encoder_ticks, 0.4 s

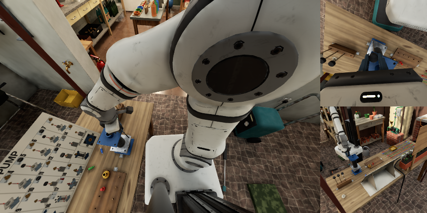R joints -69 6 130 0 44 -37, 190 340 273, 0 -1 -100, -96 -29 0, 25. Torso joints 532. Base. Camera -9 146 788, 52 -3 -85, -5 -100 0
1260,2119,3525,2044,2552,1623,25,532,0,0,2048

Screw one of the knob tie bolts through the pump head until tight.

1262,2120,3526,2048,2550,2137,0,532,0,0,2048
